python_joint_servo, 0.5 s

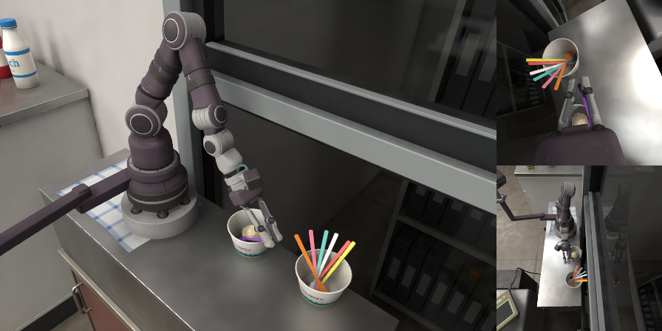R joints -37 23 -38 137 -12 -15 15, 299 22 113, 63 3 -78, -9 -99 -11, 6. Camera 588 -374 609, -54 62 -58, 75 66 1
arm.servo_j([-0.646, 0.403, -0.661, 2.388, -0.208, -0.259, 0.258])
arm.gripper.move(0.006)

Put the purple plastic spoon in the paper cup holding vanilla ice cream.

arm.servo_j([-0.673, 0.449, -0.632, 2.443, -0.186, -0.351, 0.307])
arm.gripper.move(0.000)
